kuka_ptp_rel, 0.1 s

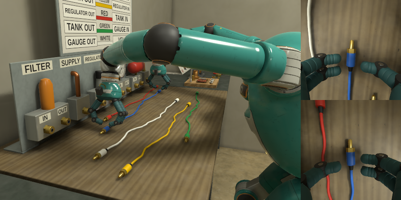R joints 133 69 -112 83 -80 80 37, 599 -337 25, 0 -25 -97, -100 -1 0, 30, tips 0 -24 130, 12 23 131, -12 23 131. L joints 124 64 -95 83 -86 89 45, 598 274 22, -1 24 -97, 100 0 -1, 30, tips 0 24 130, 12 -23 131, -12 -23 131. Torso joints 338. Base. Camera 206 965 325, 31 -91 -26, -95 -33 1

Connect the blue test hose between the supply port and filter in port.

R: PTP_REL {A1 -0.76, A2 -0.22, A3 -0.04, A4 -0.14, A5 -0.30, A6 -0.71, A7 0.12}
R: GRIP(30.2)
L: PTP_REL {A1 -0.66, A2 -0.06, A3 -0.13, A4 0.24, A5 -0.39, A6 -0.69, A7 0.29}
